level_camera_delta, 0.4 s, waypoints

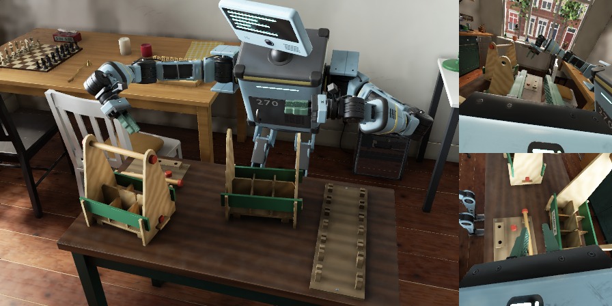R -360 780 1321, 60 68 -43, -25 -34 -90, 29. L 179 672 1263, -99 0 16, 16 0 99, 36. Base. Camera 1010, -1 56 83, 100 2 0

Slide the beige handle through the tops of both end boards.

R500662500500500500500 B500500500
